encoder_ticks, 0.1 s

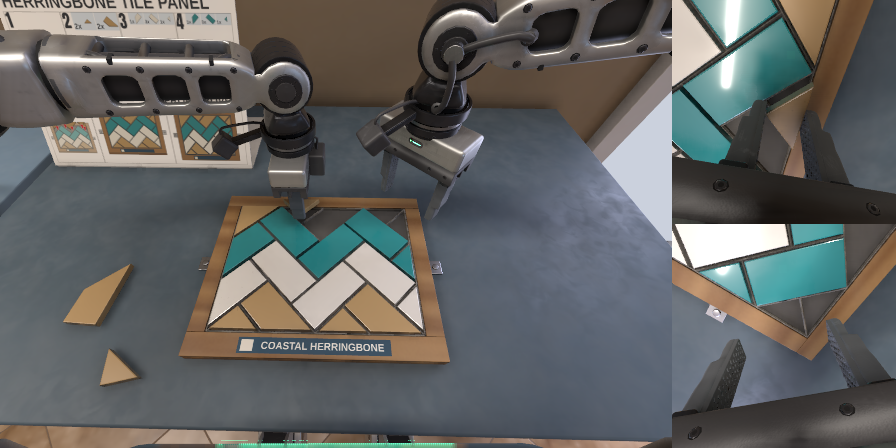R joints 111 33 -112 110 -77 75 -63, 400 -109 99, 0 0 -100, 71 70 0, 70. L joints 91 25 -98 99 89 -82 -17, 429 60 50, 1 0 -100, 100 -2 1, 30. Torso joints 360. Base. Head 0 53. Camera 114 0 405, 61 0 -80, 0 -100 0
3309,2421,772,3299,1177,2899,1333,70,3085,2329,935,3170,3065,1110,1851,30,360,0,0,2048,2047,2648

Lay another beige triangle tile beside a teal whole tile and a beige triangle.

3309,2422,772,3300,1177,2899,1334,70,3083,2329,934,3170,3064,1111,1851,0,360,0,0,2048,2047,2647
